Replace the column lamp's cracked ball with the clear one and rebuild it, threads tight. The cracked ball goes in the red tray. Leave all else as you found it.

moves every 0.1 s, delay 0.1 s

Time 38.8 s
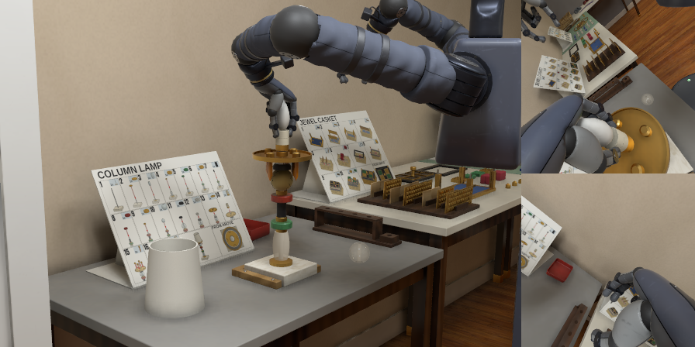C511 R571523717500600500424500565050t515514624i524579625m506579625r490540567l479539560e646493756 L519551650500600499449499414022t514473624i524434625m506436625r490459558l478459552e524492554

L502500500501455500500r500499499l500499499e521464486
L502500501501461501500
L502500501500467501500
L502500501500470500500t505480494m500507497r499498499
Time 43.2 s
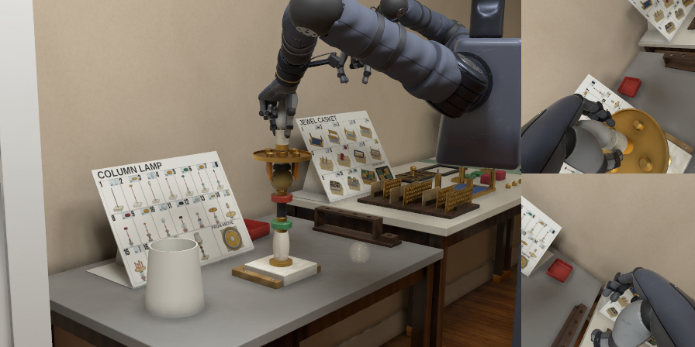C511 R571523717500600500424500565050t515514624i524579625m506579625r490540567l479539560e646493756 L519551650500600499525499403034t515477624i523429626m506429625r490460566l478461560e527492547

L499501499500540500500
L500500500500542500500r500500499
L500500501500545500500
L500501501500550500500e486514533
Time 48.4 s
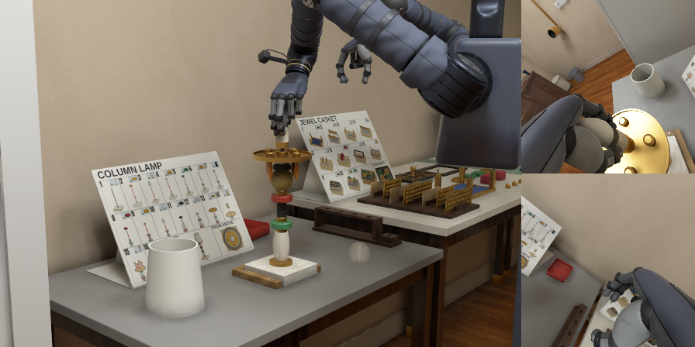C511 R571523717500600500424500565050t515514624i524579625m506579625r490540567l479539560e646493756 L519550650500600500540500592023t517473624i524435626m506435625r490457556l478458551e535471601

R497502496500499500500t500505500i500498500m500499500r500500499l500500499 L501493501
R492505488500496500500t501515498i500493499m500494499r500500497l500500498 L501482500
R484510478500493500500t500505500i500498500m500498500r500500499l500500499 L499468496501503500500
R476514468500490500500t501514498i499493500m500493499r500501498l501500498 L496458488501507500500
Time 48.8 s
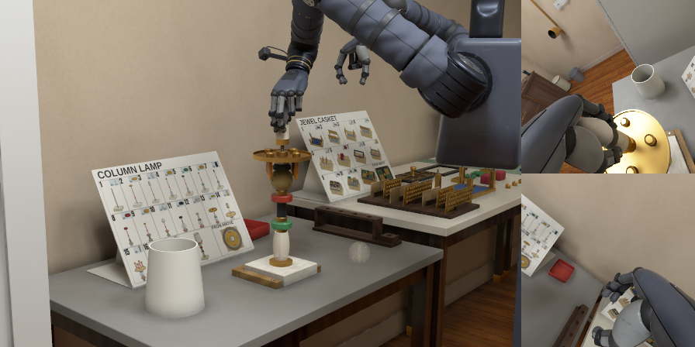C511 R569524715500600500423500563041t515521624i524576625m506577625r490540565l478539559e644493756 L519546650500600500540500591023t517473624i524435626m506435626r490457556l478458551e536469600

R471517460500487500500t499493501i500502501m500501501r500500502l501500501 L492462475500513500500
R469518457500486500500e459496488 L487477461500521500500t500480494e503487448
R469518458500487500500e459497485 L484492451500527500500e500495435
R469518458500487501500e459500483 L483501447500530500500e500506426
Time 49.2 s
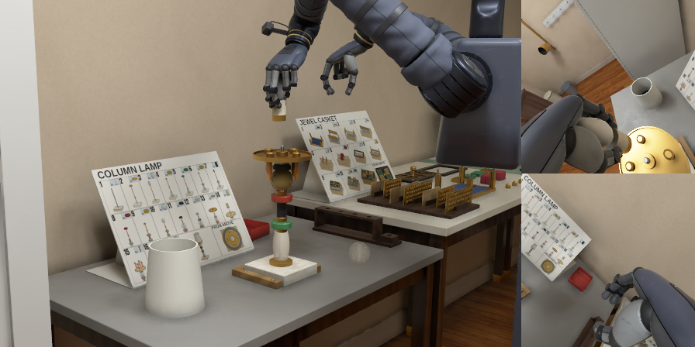C511 R557531700501600500413500549039t515521624i523575626m506575625r490540566l479539559e628491752 L516532640500600500557500582023t516473624i524436626m506435626r490457556l478458551e538463584

R470518458500487501500e460503482 L484509447500531500500e500517423
R470518459500486501500e461505480 L484517449499530500500e500529423
R470517460499486500500e462507479 L485525453499528500500e498545426
R470518460499487500500e464509477 L487533458500525500500e499559431
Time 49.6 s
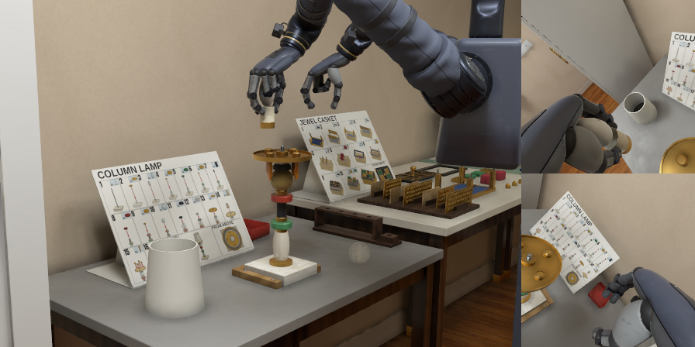C511 R544538682500600501405500531044t514518624i524576626m506576625r490540566l479539559e610492744 L508536618501600500587499549023t515473624i524436626m506435626r490457556l478458551e537470552

R469518460500487501500e465510475 L488540463500522501500e503567440
R469518459500487501500e467511474 L490544467500519501500e509568449
R470517460499487501500e469512473 L492548472500515500500e514560459
R471517461499487501500e472513472 L493550476500513500500e516550469
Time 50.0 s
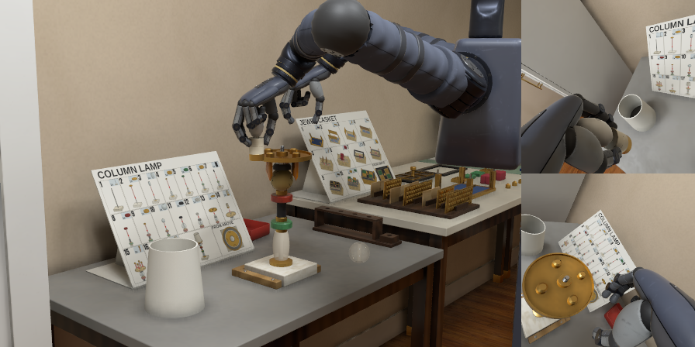C511 R529547663501600500400501510044t514518624i524576626m506576625r490540566l479539559e591497731 L502555601501600500599499514023t515473624i524436626m506435626r490457556l478458551e540503522

R475515468500489501500 L494552481500511501500
R481511476500492501500 L495554484500509501500
R489506486500495501500 L497555488500507500500
Re497501496 L497555491500506500500e505518495
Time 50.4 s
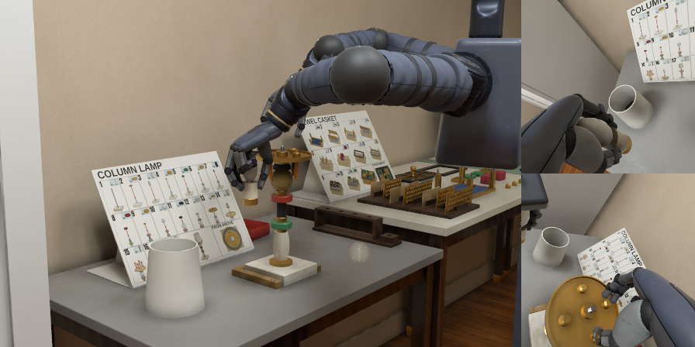C511 R520553651500600500400500496044t514518624i524576626m506576625r490540566l479539559e584500723 L500575593500600500600500500023t515473624i524436626m506435626r490457556l478458551e545513515

L498555493500505500500
R501500501499500500500 L498556494500504500500
L498556496501502501500
L499557497501501501500
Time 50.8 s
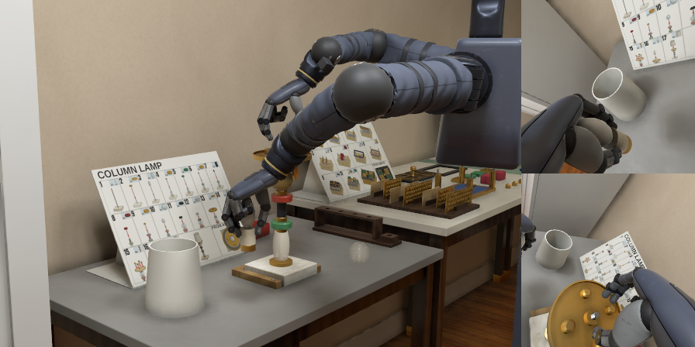C511 R519553649500600500400500494044t514518624i524576626m506576625r490540566l479539559e584501722 L499598589501600499600499492023t515473624i524436626m506435626r490457556l478458551e545520515

L499556499501501500500e485518515
L499552500
L500542501
L500528501t502481495
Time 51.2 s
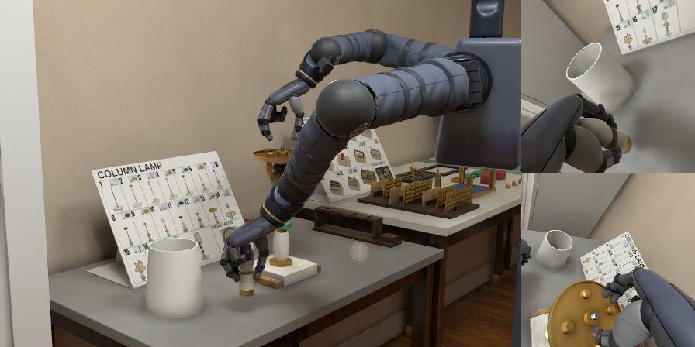C511 R519553649500600500400500494044t514518624i524576626m506576625r490540566l479539559e584501722 L499622588501600500599499490023t515473624i524436626m506435626r490457556l478458551e539527521

L501515501t501491498i499506498m500504498
L501506501t500500499i500499500m500499500
Lt500501500i500498500m500498500
L500500500t500502500i500497500m500497500
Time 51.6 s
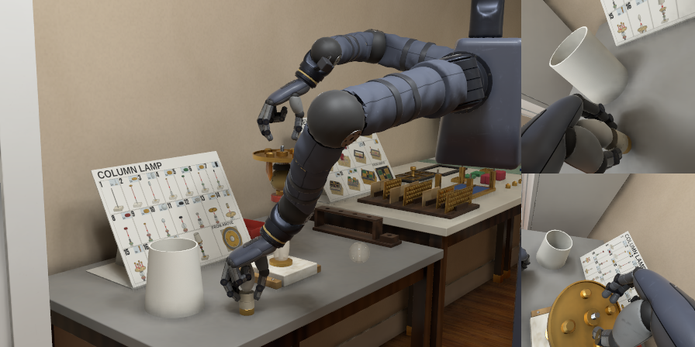C511 R519553649500600500400500494044t514518624i524576626m506576625r490540566l479539559e584501722 L499630588500600500600500490025t515475624i524436625m506435626r490457556l478458551e536530525

Lt500503500i500496500m500496500
Lt500507500i500491500m500492500r500502502l500501502
Lt500505500r500501504l500501503
Lt500502500i499496500r500502507l501502506
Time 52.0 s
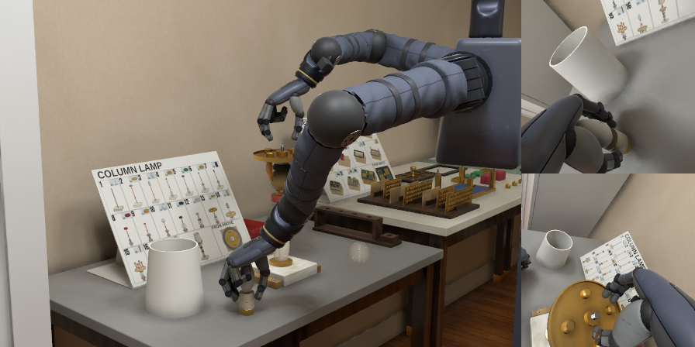C511 R519553649500600500400500494044t514518624i524576626m506576625r490540566l479539559e584501722 L499630588500600500600500490035t515479624i524430626m506429626r490457556l478459551e536530525

Ll500501504
Lr500500503
Lr500500502l500500502
Lr500500502
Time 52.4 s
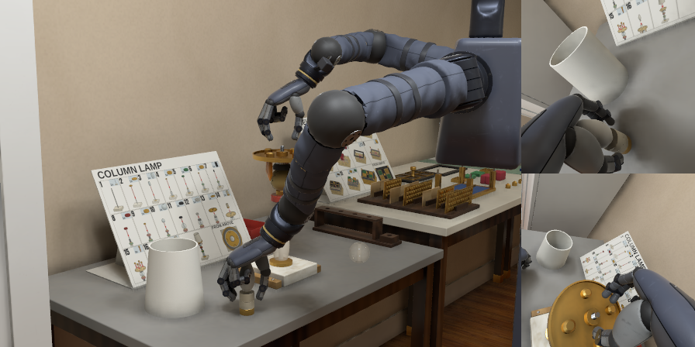C511 R519553649500600500400500494044t514518624i524576626m506576625r490540566l479539559e584501722 L499630588500600500600500490041t515481624i523426626m506425626r490459564l478460557e536530525

Lr500500502l501500502
Lr500500502
Lr500501501
R500505501 Ll500501501
R500514501t501501500i500498500m500499500
R500521501t501503500
R500522500t501508499i500496499m500496499r500500498l500500499
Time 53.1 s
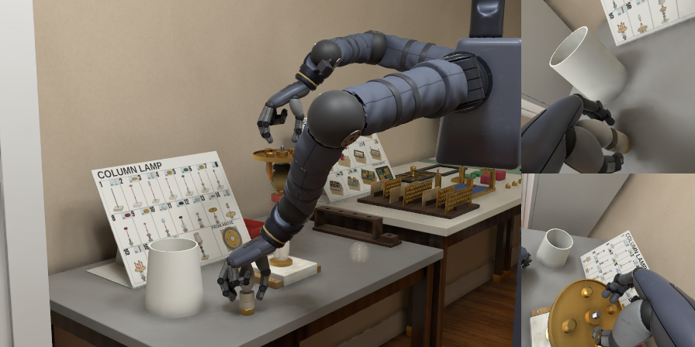C511 R519556650500600500400500494043t515518624i524576626m506576625r490540566l479539559e583502722 L499630588500600500600500490041t515481624i523426626m506425626r490460566l478461559e536530525

R500516500t500502500i500498500m500499500r500500499l499500500
R501507500t500507499i500495499m500496499r500500498l500500499
Rt499498500i500501500m500501500r500500501l500500501
Rt500505500i500498500m500497500r500501500l501500500
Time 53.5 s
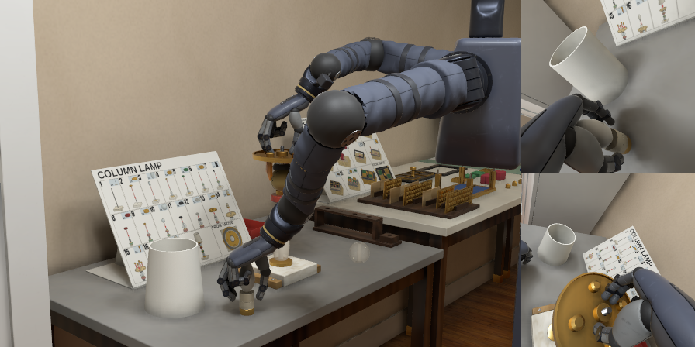C511 R519562650500600500400500494034t515523624i524572625m506573625r490540565l478539559e583506723 L498630588500600500600500490041t515481624i523426626m506425626r490460566l478461560e536530525

Rt500501501i500497501m500497501r500500501l500500501
Rt500502501m500496501
Rt500503500i500495500m500495500
Rt500504500i500493500m500495500
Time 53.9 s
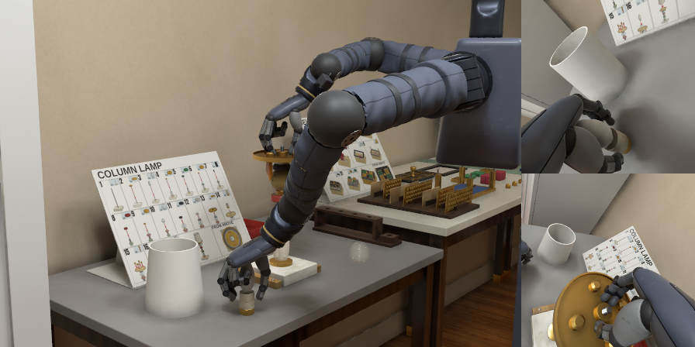C511 R519562650500600500400500494029t515526624i524569626m506570626r490540566l478539560e583506723 L499630588500600500600500490041t515481624i523426626m506425626r490460566l478461560e536530525

Rt500505500i500494500m500495500
Rt500499500i500499500m500495500
Rm500494500
Rt500506499i500495499m500498499
Rt501513497i499492498m500497498r500501498l501500498
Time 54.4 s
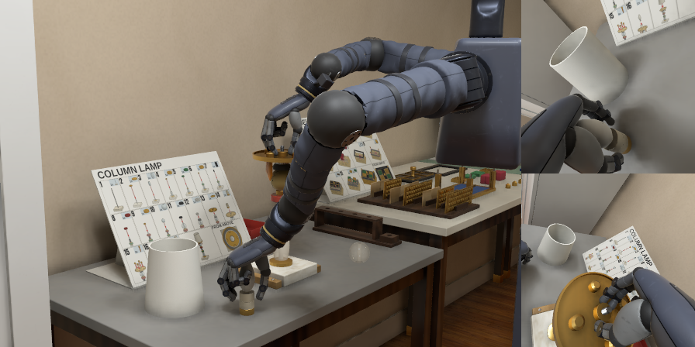C511 R519562650500600500400500494023t515526625i524565626m506563626r490540566l478539560e583506723 L498630588500600500600500490041t515481624i523426626m506425626r490460566l478461560e536530525

Rt501520495i499490497m500494497r500500497
Rt502519494i498490497m500493497r500500497l501500497
Ri498489497m500492497r500500497
R500498500r500500497l501500497
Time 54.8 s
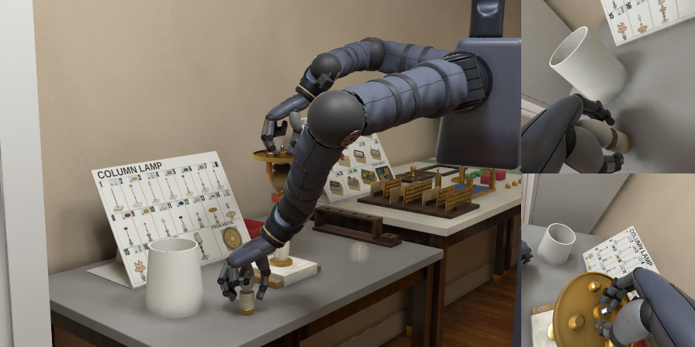C511 R519562650500600500400500494019t515529624i524563626m506563625r490540562l479539557e583506723 L499630588500600500600500490041t515481624i523426626m506425626r490460566l478461560e536530525

R500495500t502515496i498490497m500493497r500500497
R499491500t502512497i499491497m500495498r500500497l500500498
R499488500t502514496i499490497m499494497r500500497l500500498
R500488500t502516495l500501498
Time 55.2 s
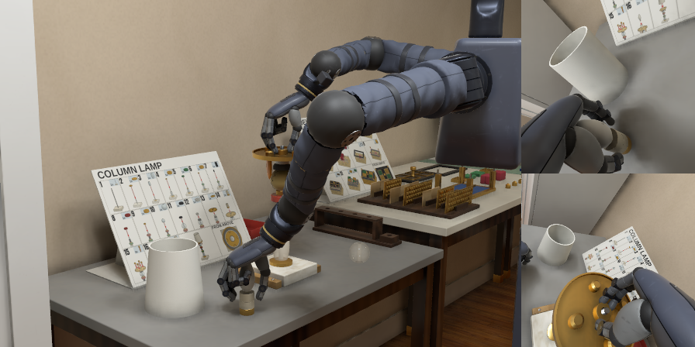C511 R519560650500600500400500494020t515529624i524563626m507563625r491540559l479539554e583506723 L498630588500600500600500490041t515481624i523426626m506425626r490460566l478461560e536530525

R501488500t502518495i498489497m500493497r499501498l500501498
R501491500
R500495500r500501499l500501499
Rr500502499
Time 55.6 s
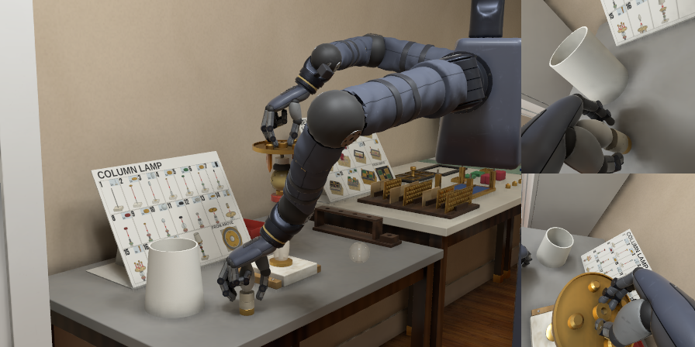C511 R519557650500600500400500494019t515529624i525563626m507562625r490541557l479540552e583504723 L498630588500600500600500490041t515481624i523426626m506425626r490460566l478461560e536530525

hold
Li500499500m500499500
R501494500 L500493500t500504501i500495500m500496500
R501488500e502490499 L500482500
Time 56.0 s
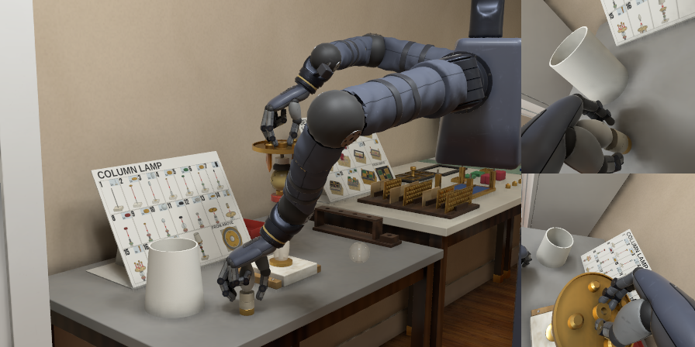C511 R519556650500600500400500494019t515529624i525563626m507562625r490542556l478541551e583503723 L498629588500600500600500490044t515482624i523424626m506424626r490460566l478461560e537530524

R501476500 L500467500t500503500
R501463500 L501453500
R501454500 L501445500500503500500
R502450502 L501443500500506500500
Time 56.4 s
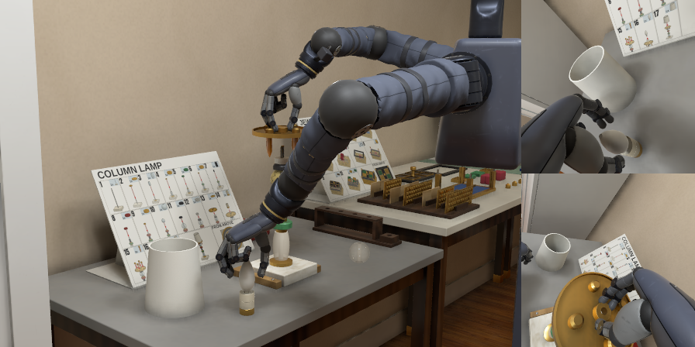C511 R519543650500600500400500494019t515529624i525563626m507562625r490542556l478541551e585496722 L498611589500600500599500489049t514485624i523421626m506421626r490460566l478461560e543524517

R505454508500502500500e510476501 L501443501500511500500
R510463516500505500500i497488496r500501499l500501499 L501443502499516500500
R517482526500507500500 L502443505499521500500
R523505535500509500500 L503444508500524499500
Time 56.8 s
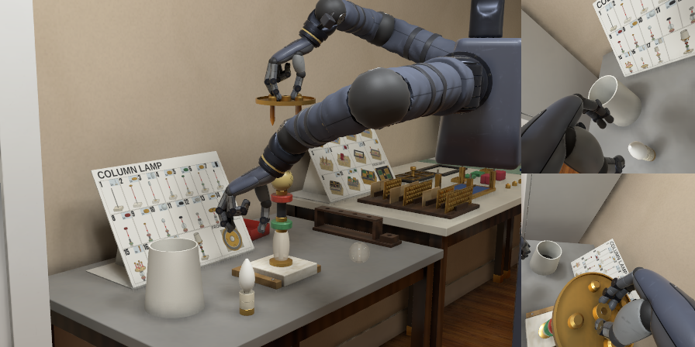C511 R522528654500600500400500499019t516529624i524564626m507562625r490543556l478542551e588489723 L499590589500600500596500472049t514485624i523421626m506421626r490460566l478461560e551521510

R524523540500510500500 L504445512500527499500
R524532539500509500500e524512531 L505446516500529500500
R523534537500509499500 L506448521500533500500
R524534536500510499500 L508451526500536500500
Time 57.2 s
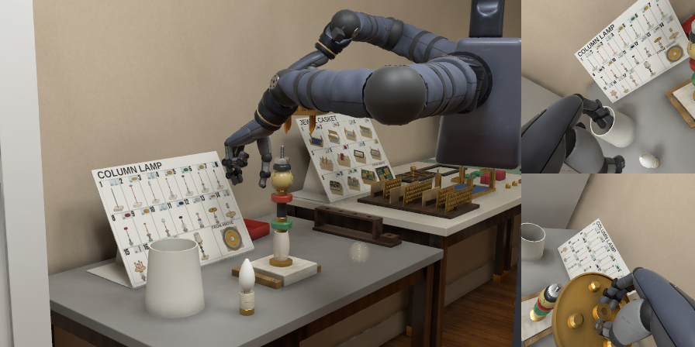C511 R532538670499600500401499512019t516529624i524564626m507562625r490543555l478542550e598492736 L501567595500600500577500436049t514485624i523421626m506421626r490460566l478461560e556519507

R523534536500510500500 L511457533500540499500
R523535537501509500500 L514464541500543499500e468482525
R523535538501509499500 L515474548500544500500
R524534538500509499500e531516520 L516483551500544500500
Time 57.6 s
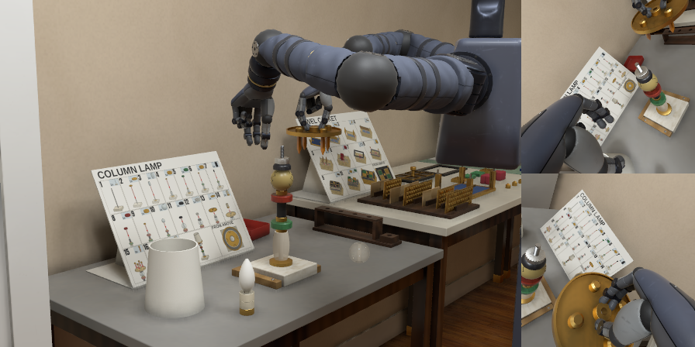C511 R542553686499600500404499526019t516529624i524563626m507562625r490543555l478542550e609501747 L506549610500600500528500404049t514485624i523421626m506421626r490460566l478461560e547514514

R524534537500510500500 L518494553500542499500
R523534536500510500500 L518502554500540499500
R523534536500509499500t503518495m499494498 L518509553500538500500
R523534537500509500500 L517513551501535500500e469499559
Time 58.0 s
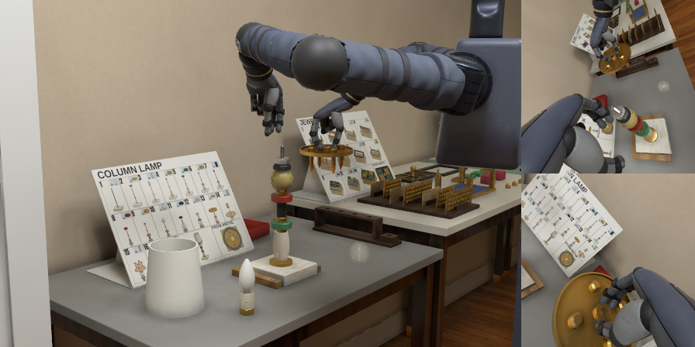C511 R552569701500600500408500540019t516529624i524563626m507562625r490543555l478542550e623509755 L513547632500600499467499405049t514485624i523421626m506421626r490460566l478461560e530508534

R524534536500510500500 L514514544501529500500e477501552
R524534536500510500500 L511512532501521500500e485503540
R524533535501509500500 L507507518501512500500
R524533535501509500500 L503503506
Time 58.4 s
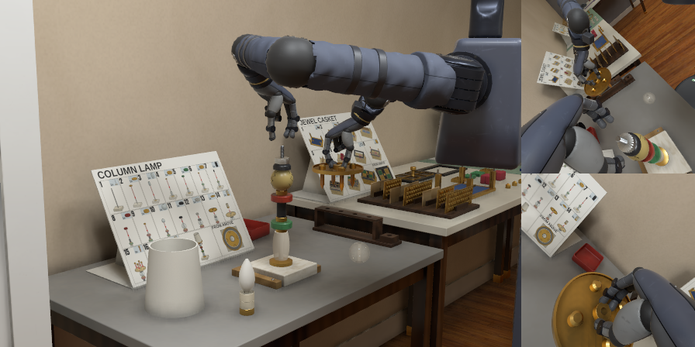C511 R563586719500600500416500554019t517529625i524564626m506562625r490543555l478542550e643519760 L519553650500600500433500425049t514485624i523421626m506421626r490460566l478461560e519509558

R523533535500509500500e535510502
R523533536500510500500t501518494m500495498e532509500
R520528531500508500500e525506499
R515521523500506500500
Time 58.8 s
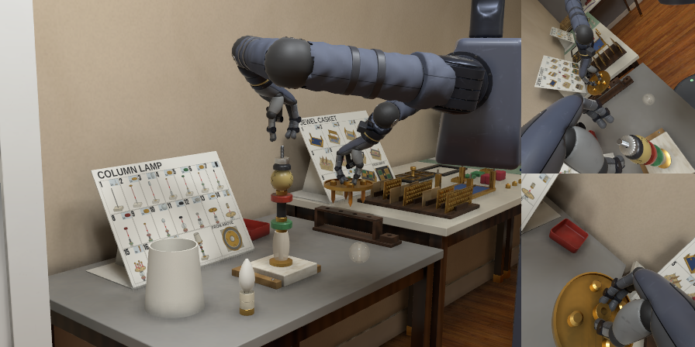C511 R572598732500600500423500564019t516529625i524564626m506562625r490543555l478542550e654523760 L519553650500600500433500426049t514485624i523421626m506421626r490460566l478461560e519508558

R508511514
hold
hold
R500498499
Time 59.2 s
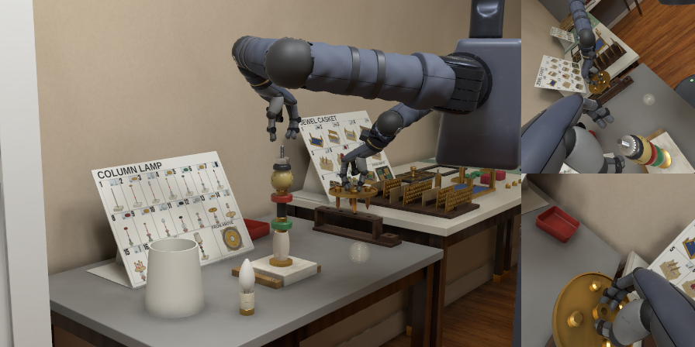C511 R575603737500600500425500566019t516529624i524564626m506562625r490543555l478542550e659524760 L519553650500600500433500426049t514485624i523421626m506421626r490460566l478461560e519509558

R500498500500501500500
Rt500518495
R500499499
R500500499500499500500t500519494i498487495 L501500499500502500500
